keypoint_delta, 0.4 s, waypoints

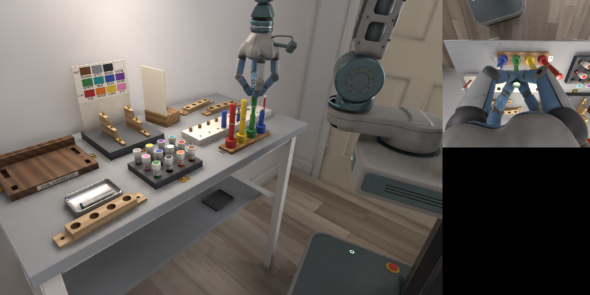R 109 250 806, 0 100 0, -100 0 -3, 9, tips 0 -13 156, 14 0 156, 0 15 156, -15 0 156. Base. Camera 408, 2 48 88, 100 -4 0

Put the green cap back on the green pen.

R500504500491500499509500500t500519489i468501478m500469478r532501477 B500500500
